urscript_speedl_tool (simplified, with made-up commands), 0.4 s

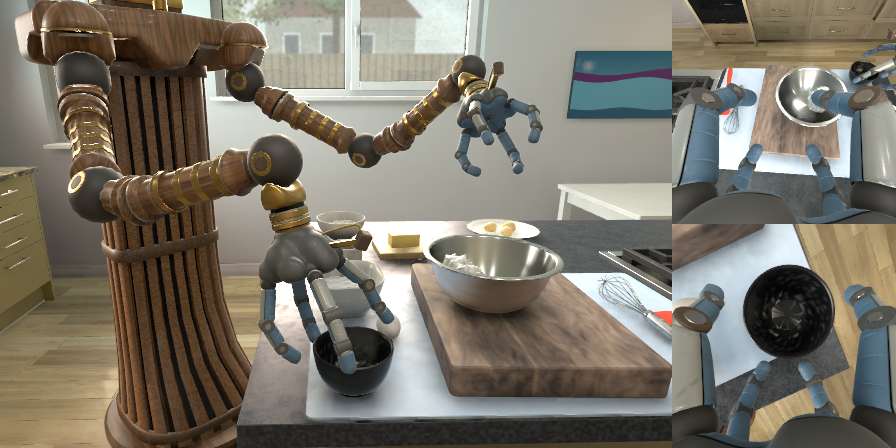R -22 367 628, 24 96 -15, -91 17 -37, 141, tips 0 -113 178, 113 0 177, 0 47 182, -45 0 181. L 355 122 967, 9 61 -78, -69 -53 -49, 109, tips 0 65 179, 64 0 179, 0 -64 179, -65 0 179. Camera 435, 0 28 96, 100 0 0

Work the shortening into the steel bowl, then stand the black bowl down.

right: speedl(in_tool([-0.023, 0.032, -0.143, 0.26, 0.23, 0.03]), a=5)
right: rq_move(69)
right: set_thumb([0.000, -0.012, -0.005])
right: set_index([0.000, 0.000, 0.000])
right: set_middle([0.000, -0.008, -0.006])
right: set_ring([0.004, 0.000, -0.005])
left: speedl(in_tool([0.000, 0.000, 0.000, 0.00, 0.00, 0.00]), a=5)
left: rq_move(112)
left: set_thumb([0.000, 0.000, 0.000])
left: set_index([0.000, 0.000, 0.000])
left: set_middle([0.000, 0.000, 0.000])
left: set_ring([0.000, 0.000, 0.000])
